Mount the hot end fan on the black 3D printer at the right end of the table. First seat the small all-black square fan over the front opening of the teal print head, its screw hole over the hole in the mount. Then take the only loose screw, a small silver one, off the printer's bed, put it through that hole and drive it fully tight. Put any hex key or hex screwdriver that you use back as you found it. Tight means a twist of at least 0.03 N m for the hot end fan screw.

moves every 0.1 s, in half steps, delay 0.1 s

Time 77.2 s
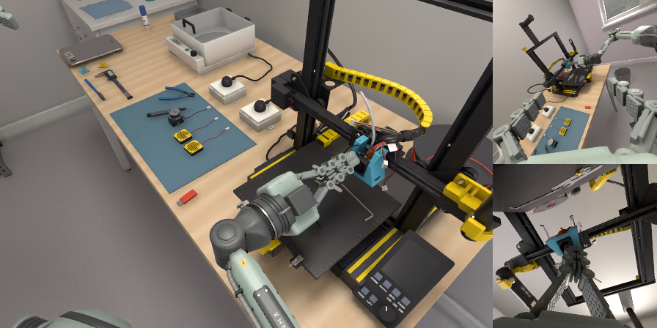C547 R536594336580500560451443565000e527593223 L397551361593525473467525409116e299606351

R496498495464500472500
R500500500442500456500
R500500500423500445500
R498500501417500439500
R498500501416500437500
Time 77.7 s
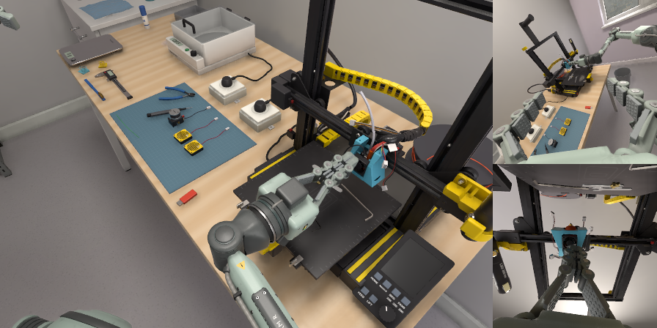C547 R536594335580500560440492580000e526592223 L397551361593525473467525409116e299606351

R500500500416500437500
R502500499414500435500
R500500500414500435500
R500500500416500437500
R500500500416500437500
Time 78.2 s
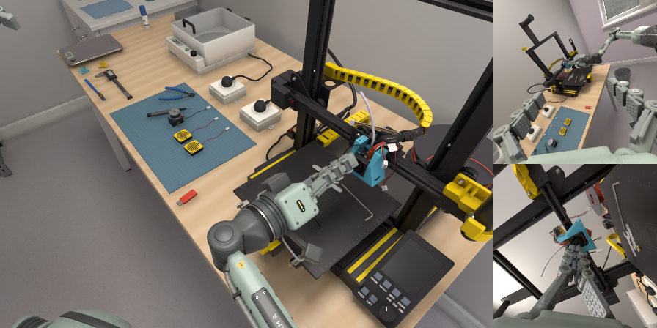C547 R536594335580500560464580548000e527592223 L397551361593525473467525409116e299606351

R500500500416500437500
R500500500415500437500
R500500500415500437500
R500500500416500437500
R500500500416500435500
